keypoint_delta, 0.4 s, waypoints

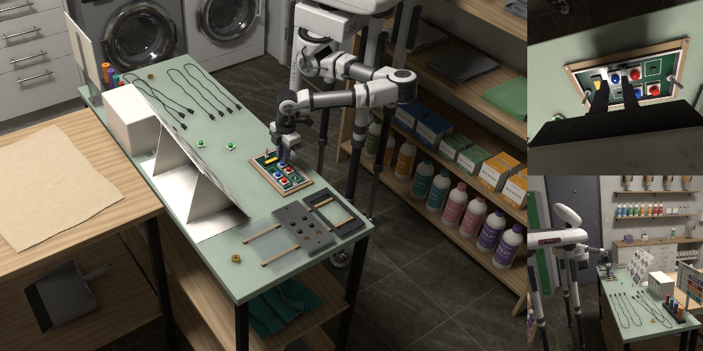R 84 1243 1449, -3 100 -1, 57 1 -82, 23. Base. Camera 1287, 1 68 74, 100 -2 0

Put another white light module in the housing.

R429470525505500503501500500 B500500500
